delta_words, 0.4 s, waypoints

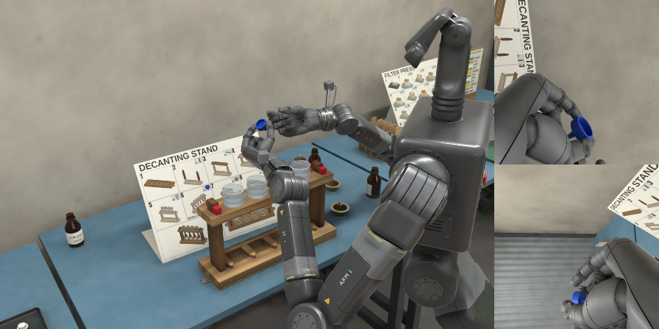R 56 479 1244, -55 -46 -69, -83 37 41, 10, tips 15 29 125, 15 65 126, 7 44 74, -10 41 66, -22 39 60. L 15 497 1187, 21 -48 85, 86 -32 -39, 14, tips 15 -27 124, 16 -66 125, 6 -45 63, -10 -42 56, -22 -42 51. Base. Camera 910, -2 45 89, 100 4 0

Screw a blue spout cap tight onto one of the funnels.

R left 1 away 1 tipaway 0 close 1t500500500i501500500m500500500r500500500l500500500 L right 0 close 14t502481495i503518494m500500500r500499500l500500500 B500500500
